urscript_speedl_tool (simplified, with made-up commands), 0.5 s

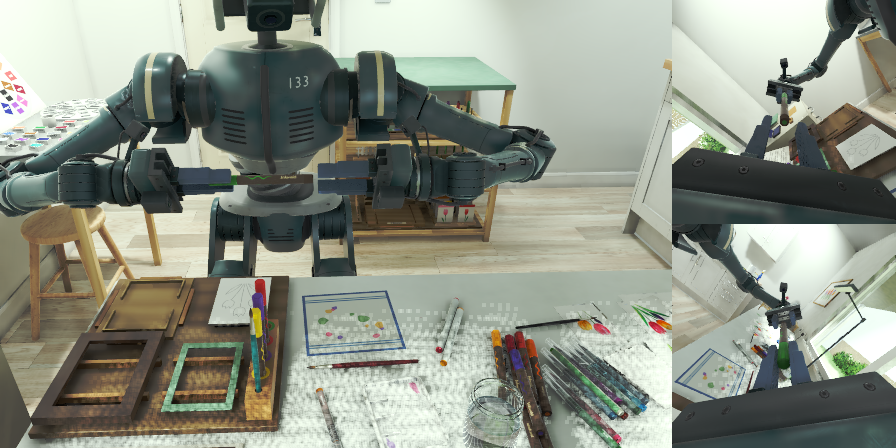R -166 303 694, 100 -1 4, 1 -82 -57, 15. L -15 302 699, -100 0 -4, -2 83 56, 34. Base. Camera 601, 0 48 88, 100 0 0

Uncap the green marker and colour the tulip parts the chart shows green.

right: speedl(in_tool([0.000, 0.000, 0.000, 0.00, 0.00, 0.00]), a=5)
right: rq_move(254)
left: speedl(in_tool([-0.003, 0.002, 0.128, 0.00, 0.00, 0.00]), a=5)
left: rq_move(176)
set_base([0.000, 0.000, 0.000])
